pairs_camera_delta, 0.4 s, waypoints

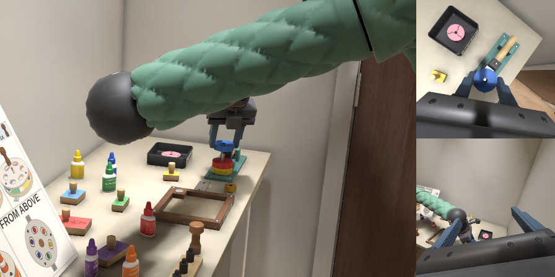R 243 -298 1635, -100 1 -4, -4 -62 78, 110. L 39 9 1678, -15 75 64, 98 1 22, 49. Base. Camera 580, 7 -95 -29

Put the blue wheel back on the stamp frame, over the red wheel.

R: rotation rx=+0.1 ry=+0.0 rz=+0.0 | L: position x=-1 y=+10 z=+3 grip=-11 | base forward=+0 left=+0 turn_left=+0.0
